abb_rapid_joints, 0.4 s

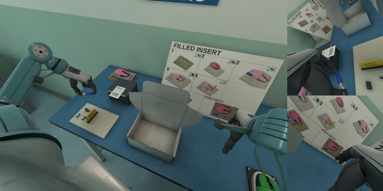R joints 95 30 -90 125 -132 93 -87, 469 -73 122, 0 0 -100, 100 0 0, 96, tips 15 -12 123, 21 106 124, 4 106 125. L joints -16 51 52 107 91 -95 -53, 327 501 93, 0 0 -100, -70 71 1, 29, tips 15 -16 124, 15 -77 125, 6 -44 63. Torso joints 247. Base. Head 36 47. Camera 157 47 501, 55 41 -73, 59 -81 0
T_ROB_R: MoveAbsJ [94.7,30.4,-89.9,124.7,-132.5,93.0,-86.8], vmax, fine, tool0;
T_ROB_R: g_MoveTo 96.0;
T_ROB_R: Set_thumb [15.0,-12.0,123.1];
T_ROB_R: Set_index [21.2,105.6,124.3];
T_ROB_R: Set_middle [4.0,106.3,125.3];
T_ROB_L: MoveAbsJ [-15.5,50.9,51.8,106.6,90.9,-95.0,-52.8], vmax, fine, tool0;
T_ROB_L: g_MoveTo 29.2;
T_ROB_L: Set_thumb [15.2,-16.0,124.2];
T_ROB_L: Set_index [15.4,-76.6,125.2];
T_ROB_L: Set_middle [6.0,-43.8,63.4];
Set_torso [246.8];
Set_base [0.0,0.0,0.0];
Set_head [36.3,46.6];

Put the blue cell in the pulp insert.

T_ROB_L: MoveAbsJ [-12.9,52.1,50.5,112.5,77.0,-86.1,-21.4], vmax, fine, tool0;
T_ROB_L: g_MoveTo 14.5;
T_ROB_L: Set_thumb [16.1,-24.4,123.3];
T_ROB_L: Set_index [16.0,-68.6,124.2];
T_ROB_L: Set_middle [6.0,-44.8,62.7];
Set_base [-0.1,0.1,0.0];
